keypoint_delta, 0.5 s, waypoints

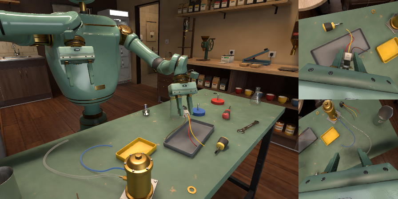R -237 139 569, 19 91 -37, -88 0 -47, 56. L 151 282 625, 12 88 -46, -97 1 -25, 32. Base. Camera 392, 0 34 94, 100 0 0

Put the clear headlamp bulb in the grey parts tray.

R500500500 L531562470519498498501498501 B500500500
